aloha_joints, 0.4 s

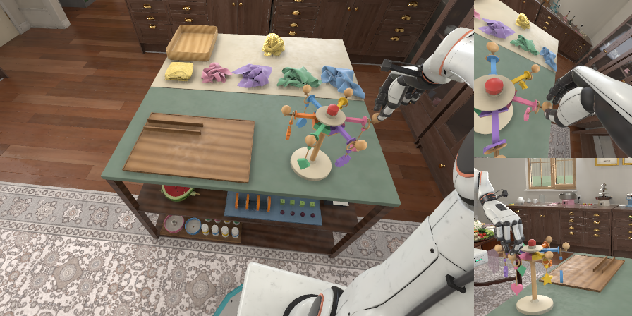R joints 16 12 98 2 40 -29, 685 -133 1093, 0 2 -100, 100 -10 0, 21, tips 22 46 176, 33 89 178, 9 88 178, -14 57 93, -30 55 84. Torso joints 523. Base. Camera 15 174 1588, 60 15 -79, 25 -97 0
[0.288, 0.207, 1.708, 0.037, 0.704, -0.505, 0.15, 0.022, 0.046, 0.176, 0.033, 0.089, 0.178, 0.009, 0.088, 0.178, -0.014, 0.057, 0.093, -0.030, 0.055, 0.084, 0.523, 0.000, 0.000, 0.000]

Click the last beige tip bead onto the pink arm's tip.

[0.289, 0.191, 1.670, 0.006, 0.765, -0.504, 0.25, 0.022, 0.039, 0.176, 0.033, 0.094, 0.178, 0.009, 0.094, 0.178, -0.014, 0.058, 0.093, -0.030, 0.055, 0.084, 0.523, 0.000, 0.000, 0.000]
